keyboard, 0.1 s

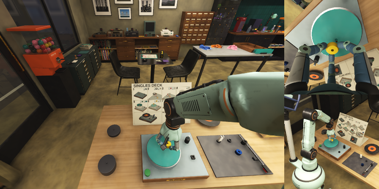R 128 534 294, 1 100 0, -50 1 87, 32, tips 0 -22 146, 22 13 146, -21 12 146. Base. Camera 681, 0 61 79, 100 0 0

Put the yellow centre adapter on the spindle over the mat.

> a4 f6 s1 x15
